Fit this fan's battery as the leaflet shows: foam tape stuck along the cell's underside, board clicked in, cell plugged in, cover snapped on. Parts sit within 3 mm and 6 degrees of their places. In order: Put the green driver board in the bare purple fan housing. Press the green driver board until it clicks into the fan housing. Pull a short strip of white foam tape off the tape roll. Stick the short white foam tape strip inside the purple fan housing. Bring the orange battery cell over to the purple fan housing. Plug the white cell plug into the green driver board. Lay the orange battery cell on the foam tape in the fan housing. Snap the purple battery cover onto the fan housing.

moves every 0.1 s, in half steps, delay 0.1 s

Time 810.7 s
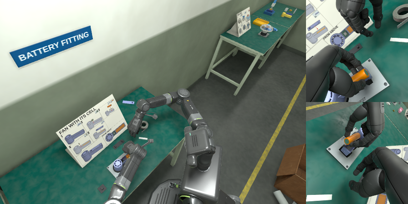C547 R490765415500600501450501413004t515533625i515561625m506543574r490540566l479539559e568725471 L486769386508600505569498428016t516470624i524439626m506439625r490457556l478458551e473714291

L491502508500476502500
L496500501500490502500
hold
hold
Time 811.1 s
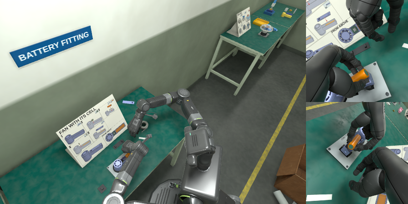C547 R490765415500600501450501413004t515533625i515561625m506543574r490540566l479539559e568725471 L484770388507600507579498439016t516470624i524439626m506438625r490457556l478458551e474714294

hold
hold
hold
R501500496
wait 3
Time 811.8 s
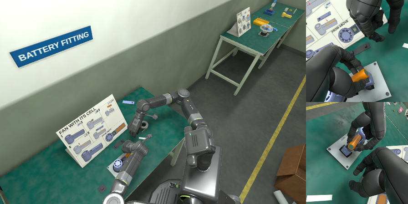C547 R490765414500600501450501413004t515533625i515561625m506543574r490540566l479539559e568725471 L484770387507600506579498439016t516470624i524439626m506438625r490457556l478458551e474714294

Rt500506500i501496500 L501498496502502498500
L499502494504506497500e497502484
Ri501496500 L495504493506510497500
Rt500505500i500496500 L494504491506510499500
Rt500505500i500496500 L494504491504508499500
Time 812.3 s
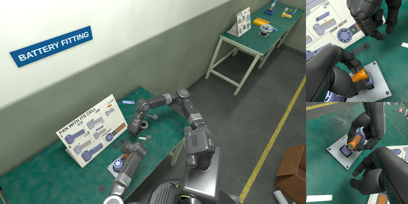C547 R490765414500600501450501413000t515539625i516557625m506543574r490540566l479539559e568725471 L483771387509599508576499435016t516470624i524439626m506438625r490457556l478458551e473715290

Ri500496500 L497506492504508499500
Rt500502499 L497506494t502483495i497512496
Rt500506498i501495498m500500499r500500499l500500499 L499506494
Rt500509497i501492497m500500497r500500497l501500497 L499504496
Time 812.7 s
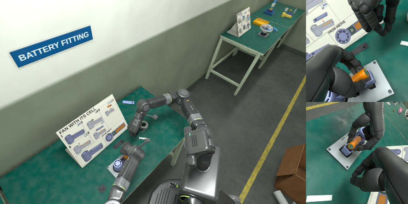C547 R490765414500600501450501413000t515541625i516554626m506543574r490540566l479539559e568725471 L482772386510599510573500432016t516470624i524439626m506439625r490457556l478458551e473717288

Rt500506498i501496498 L502504498
Rm500500497r500500497 L502504498
Rm500500497r500501498l500501498 L502504498
Rt500504499r500501498 L500504498
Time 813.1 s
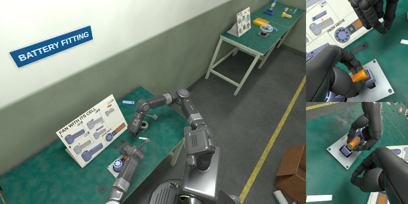C547 R490765414500600501450501413000t515543624i517554625m506544571r490540563l479539557e568725471 L482774386510599510573500432016t516470624i523439626m506439625r490457556l478458551e473718288

Rm500500498 L500504498
Ri500496499r500501499 L502498498
hold
hold
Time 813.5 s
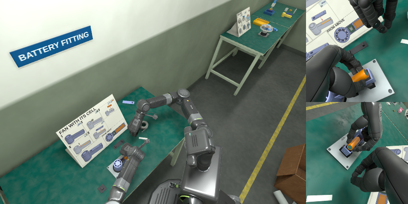C547 R490765414500600501450501413000t515543624i516554625m506544568r490541561l479540555e568725471 L482774386510599510573500432016t516470624i523440626m506439625r490457556l478458551e473718288

Ri501496499
hold
hold
Rt501503498 L500496498
L498496498
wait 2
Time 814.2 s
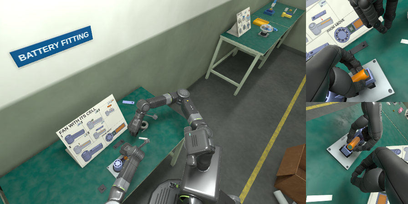C547 R490765414500600501450501413000t515542624i517554626m506544568r490541561l479540555e568725471 L482774386510599510573500432016t516470624i523440626m506439625r490457556l478458551e473718288

Rt500504499
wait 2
Rt502504499i500502500m500500501
Rt523513495i499525503m499500517r500499504l500500501
Rt541526484i500560495m498520547r499503534l501498513
Rt543538470i504577478m497571553r494541558l494514541
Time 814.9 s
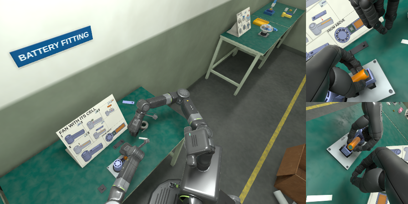C547 R490765414500600501450501413000t528549622i516567628m506542578r490540563l479540556e568725471 L482774386510599510573500432016t516470624i523440626m506439625r490457556l478458551e473718288

Rt525543460i509564469m499603521r492596538l485556545
Rt504537463m500585492r492600504l477581517
Rt494524477i507514487r498566478l485565494
Rt496510489i502499501m500509493l495528487
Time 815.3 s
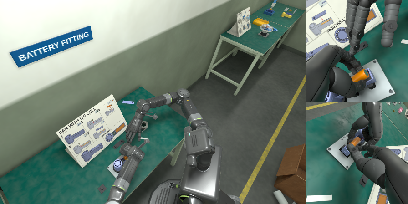C547 R490765414500600501450501413030t563596579i524640601m503642613r482634608l460603600e568725471 L482774386510599510573500432016t515470624i523440626m506439625r490457556l478458551e473718287

Rt498497503i496479517m501480511r501497502
Rt495480512i491447528m501433513r502456521l502483509 Lt501483495i499510496
Rt484465514i492421522m502405481r505411505l511442507
Rt472456505i496432509m502423455r507409466l517426478
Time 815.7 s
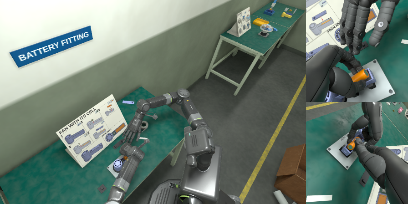C547 R490765414500600501450501413000t555591584i519607623m504601626r483618616l460606598e568725471 L482774386510599510573500432016t515470624i523440626m506439625r490457556l478458551e473718288

Rt471462495m502464454r506442450l514444459
Rt479476495i501486498l509479462
Rt490489496i500495499m500499492l504498483
Rt497497498r500500494
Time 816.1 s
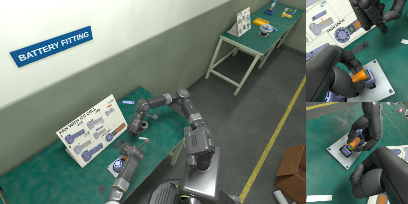C547 R490765414500600501450501413000t525548583i517554626m506544577r490540571l477539562e568725471 L482774386510599510573500432016t515470624i524440625m506439625r490457556l478458551e473718288

Rt498498498i500496499l501500498 L502498498t501491498i499505499m500503499
Rt498498498l500500499 Lt501500500i500501500m500501500
Rr500500499 Lt500501500i500499500m500499500
Rt499499499i500498499 Lt500501500i500498500m500498500
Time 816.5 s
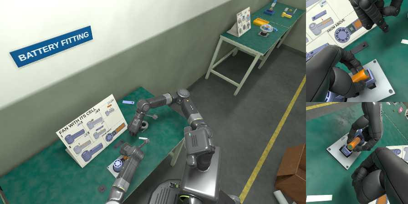C547 R490765414500600501450501413000t522545581i517550625m506543574r490540567l478539560e568725471 L482774386510599510573500432018t515472625i524439626m506439626r490457556l478458551e473718288

Lt500501500i500497500m500497500
Lt500502500i500497500m500496500
Ri500499500 Lt500508500i500491500m500490500r500501504l501501503
Lt500506500i500491500l500501503
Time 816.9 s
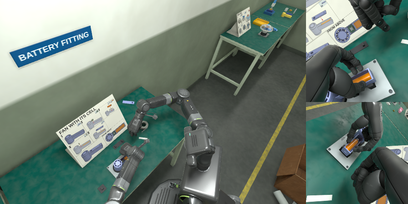C547 R490765414500600501450501413000t521545580i517548624m506543574r490540566l478539560e568725471 L482774386510599510573500432023t515474625i524436626m506435625r490457556l478458551e473718288

Lt500504500r500502507l501502506
Ll500501504
Lr500500504l500500503
Lr500500502l500500502
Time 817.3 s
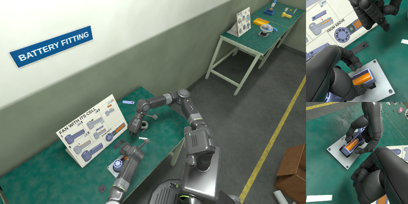C547 R490765414500600501450501413000t521545580i517547624m506543574r490540566l478539560e568725471 L482774386510599510573500432036t515479625i524428626m506427625r490459563l478460557e473718288

Lr500500502
hold
L502490498r500500502l501500501
L502478498r500501501
L499464494
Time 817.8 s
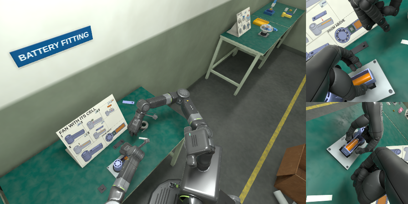C547 R490765414500600501450501413000t521545580i517547624m506543574r490540566l478539560e568725471 L482772386510599510573500432037t515479625i524427626m506427625r490459566l479460559e473717288

L498454486l500501501
L494448473500502500500
L489446455500508500500
L476454441500522502500
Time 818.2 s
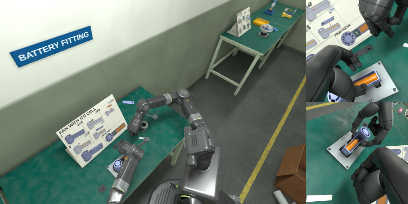C547 R490765414500600501450501413000t521545580i517547624m506543574r490540566l478539560e568725471 L480762381510599510572500431037t515479625i524427626m506427625r490460566l478461560e474713281

L463468431501542504500e514498409
R497498478497508505500 L456482428499558506500e517510406
R489500447488524512500 L452490429499564506500e519520416
R485504421480534517500i500501500 L452492431499564506500
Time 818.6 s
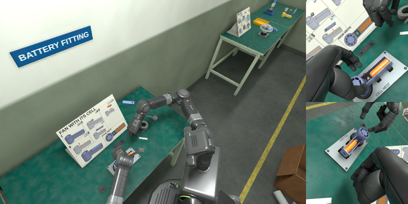C547 R489765410496600497444496417000t521544580i517547624m506543574r490540566l478539560e568726471 L472758367509599506543501410037t515479625i524427626m506427625r490460566l478461560e477714263

R486506413477538520500 L452494431499564506500
R484506415477538520500i500501500 L453494433499564508500
R486506423479536520500 L453496433499564508500
R488512437482528515500 L455494432499564508500
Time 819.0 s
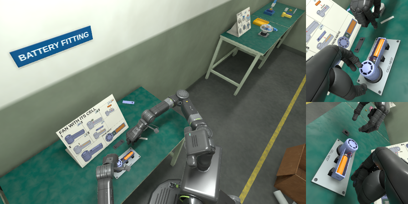C547 R485767393481597486426476437000t521544580i518546624m506543574r490540566l478539560e567729470 L462757353506600502500502400037t515479625i524427626m506427625r490460566l478461560e479720255

R488516453i500502501 L455494432499566506500
R487522470 L455494432499566506500
R487526480 L455494434499564508500e491500520
R492520487e483508493 L465496449499550506500
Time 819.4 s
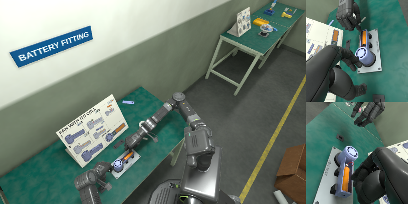C547 R482772385477596483423471443000t521544580i518548625m506543574r490540566l478539560e561733468 L452756339502600501455501410037t515479625i524427626m506427625r490460566l478461560e479723256

R497508494 L484496474499526504500
R502500498
hold
L502498500
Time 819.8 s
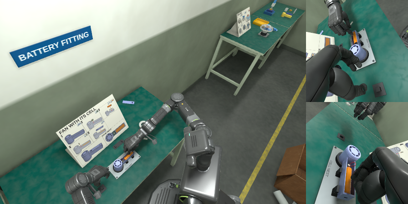C547 R481773384477596483423471443000t521544580i518548625m506543574r490540566l478539560e560733468 L449756336500600500445500416037t515479625i524427626m506427625r490460566l478461560e478723257

hold
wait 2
R500496502
hold
hold
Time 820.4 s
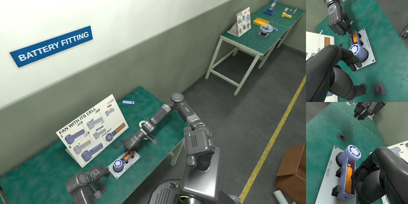C547 R481773385477596483423471442000t521544580i518548625m506543574r490540566l478539560e561733468 L449756336500600500446500416037t515479625i524427626m506427625r490460566l478461560e478722257

R502498500
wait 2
R502502498
R501506494
R499508492
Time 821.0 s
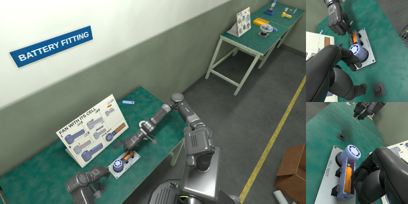C547 R481773384477596483423471443000t521544580i518548625m506543574r490540566l478539560e560734468 L449756336500600500446500416037t515479625i524427626m506427625r490460566l478461560e478722257

R499508494
R499506496
R502506498
R502504500
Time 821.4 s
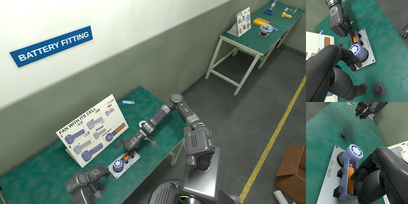C547 R481775383477596483423471442000t521544580i518548625m506543574r490540566l478539560e559735467 L449756336500600500446500416037t515479625i524427626m506427625r490460566l478461560e478722257

R502504500
R502506500
R502508500i499500500
R502510502500500500500
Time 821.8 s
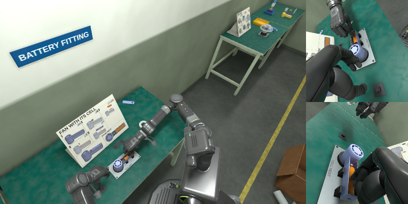C547 R481776383476596482424470442000t521544580i517548624m506543574r490540566l478539560e559735467 L449756335500600500446500416037t515479625i524427626m506427625r490460566l478461560e478722257

R500512502
R500516502
R500498500500500500500
R502498502
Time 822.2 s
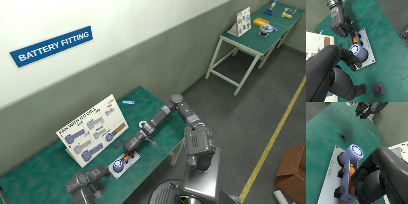C547 R481776383476595482424470442000t521544580i517547624m506543574r490540566l478539560e560736467 L449756335500600500446500416037t515479625i524427626m506427625r490460566l478461560e478723257

Ri500501500
hold
hold
Ri499503501
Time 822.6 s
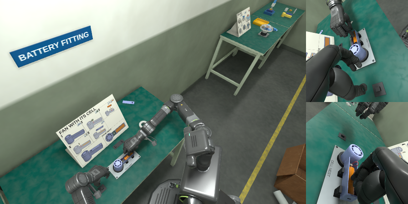C547 R480776383476595482424470442000t521544580i518546624m506543574r490540566l478539560e560736467 L449756336500600500446500416037t515479625i524427626m506427625r490460566l478461560e478723257

R500496500498500500500
R492486501493496507500
R484480501488494514500
R479482495488494516500i500499500
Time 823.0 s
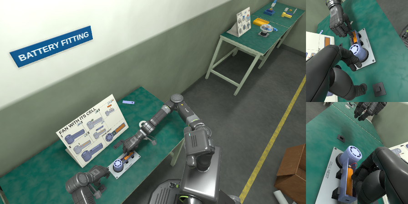C547 R478774383472593477427464442000t521544580i517549625m506543574r490540566l478539560e561736468 L449756336500600500446500416037t515479625i524427626m506427625r490460566l478461560e478722257

R474490490492496511500
R467496485
R465500481
R469502481
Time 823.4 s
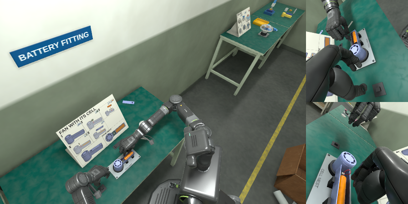C547 R472773380468591473430458442000t521544580i517548625m506543574r490540566l478539560e557738466 L449756336500600500446500416037t515479625i524427626m506427625r490460566l478461560e478722257

R477504483
R492506487
R504506489
R511504490
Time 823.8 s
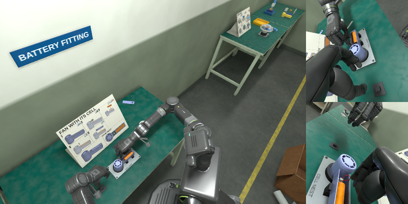C547 R469774378468591474430458442000t521544580i517548625m506543574r490540566l478539560e553739463 L449756336500600500446500416037t515479625i524427626m506427625r490460566l478461560e478722257

R513502490
R513502490
R511504492
R509504494
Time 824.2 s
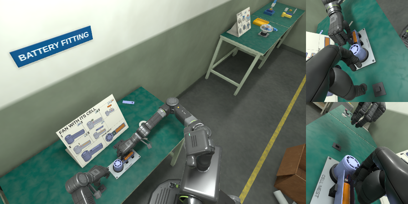C547 R471775376468591474430458443000t521544580i517548625m506543574r490540566l478539560e553741463 L449756335500600500446500416037t515479625i524427626m506427625r490460566l478461560e478722257

R508506497
R506506497
R504506499
R504500499
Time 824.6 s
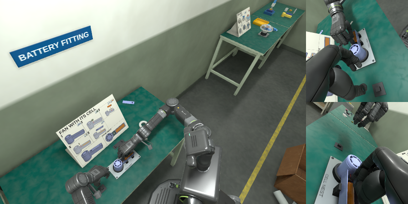C547 R472777375468591473430458442000t521544580i517548625m506543574r490540566l478539560e554742463 L449756335500600500446500416037t515479625i524427626m506427625r490460566l478461560e478722257

R504494501
R505488503
R507482505
R514474510
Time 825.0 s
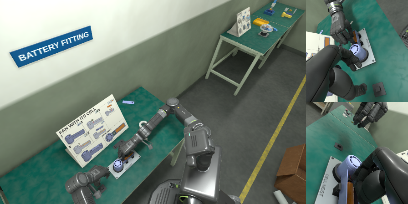C547 R472775376468591474430458443000t521544580i517548625m506543574r490540566l478539560e554741464 L449756336500600500446500416037t515479625i524427626m506427625r490460566l478461560e478722257

R521468515
R523464519
R521468517e521472515
R514480510
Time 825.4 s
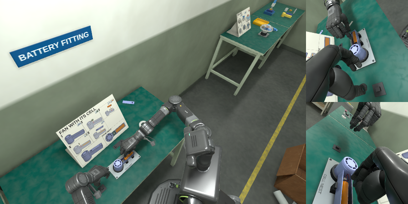C547 R476769379468591474430458443000t521544580i517548625m506543574r490540566l478539560e559737467 L449756336500600500446500416037t515479625i524427626m506427625r490460566l478461560e478723257

R507492503
hold
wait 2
Rt500500504i500505501m500500501
Rt498496522i500516504m500501515
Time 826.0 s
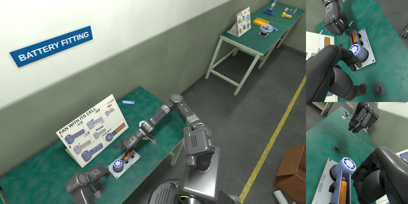C547 R477768380468591474430458442000t521544581i517549625m506543574r490540566l478539560e559736467 L449756336500600500446500416037t515479625i524427626m506427625r490460566l478461560e478723257

Rt496477540i500536504m499518538
Rt495455539i503548500m500549547l501500500
Rt496451522i505540496m501559534
Rt498466505i504521496m501546513
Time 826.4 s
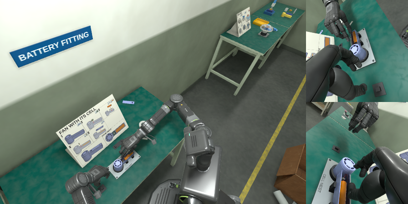C547 R477768380468591474430458442068t516506625i519594627m505584624r490540566l478539560e559736467 L449756336500600500446500416037t515479625i524427626m506427625r490460566l478461560e478723257

Rt499482498i504511497m501522501
Ri503506498
hold
hold
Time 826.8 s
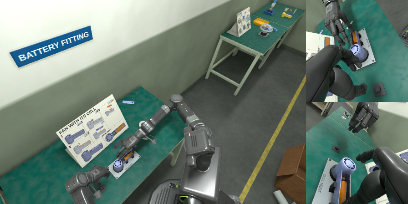C547 R477768380468591474430458442096t515488623i524603625m506606625r490540566l478539560e559736467 L449756336500600500446500416037t515479625i524427626m506427625r490460566l478461560e478723257

hold
R505494505502502498500t500502501i500501500m500499500
R518478534508510489500t500510501i500496500m500494500
R531458566515518479500t500516501i500490500m500488500
R536454587516528475500t500513501i500489500m500488500
